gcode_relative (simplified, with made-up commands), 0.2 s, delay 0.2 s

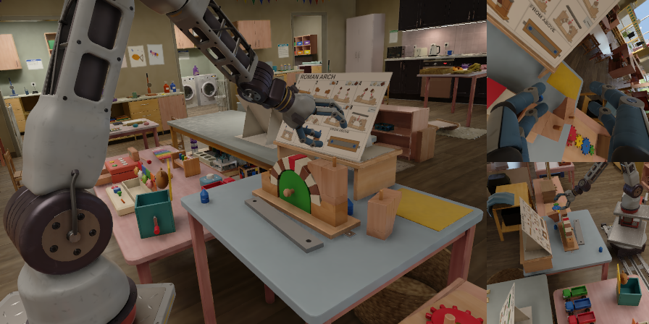R 727 -515 266, 28 -76 -59, -39 -65 65, 67, tips 19 -42 147, 18 41 146, -18 41 147, -18 -41 147. Base. Camera -126 -319 472, 95 5 -31, 2 -100 -9

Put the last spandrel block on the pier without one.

G91 G1 X-9.2 Y-9.8 Z1.2 A-0.8 B4.2 C6.6 S67.1
